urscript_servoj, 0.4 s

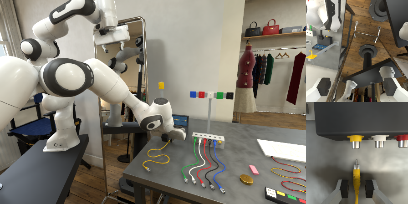R joints 37 45 -8 92 31 25 -46, 710 18 847, 23 29 -93, 79 -62 0, 24. L joints 11 -21 7 97 9 99 83, 447 191 1371, 4 -13 -99, -90 43 -10, 80. Camera 461 -682 1264, 22 94 -24, 97 -24 -4
servoj([0.6472, 0.7844, -0.1364, 1.6124, 0.5375, 0.4345, -0.7942]) # right
rq_move(178) # right
servoj([0.1834, -0.3744, 0.1227, 1.7013, 0.1573, 1.7292, 1.4556]) # left
rq_move(0) # left

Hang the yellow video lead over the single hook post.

servoj([0.7586, 0.6684, -0.2450, 1.7794, 0.5844, 0.3686, -0.6439]) # right
